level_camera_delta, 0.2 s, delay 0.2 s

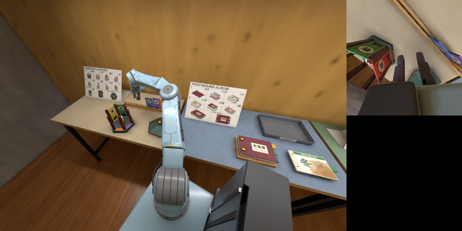R -300 549 786, -22 95 22, 78 3 63, 24. Camera 738, 0 69 72, 100 0 0

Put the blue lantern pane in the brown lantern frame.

R572516537508444509500
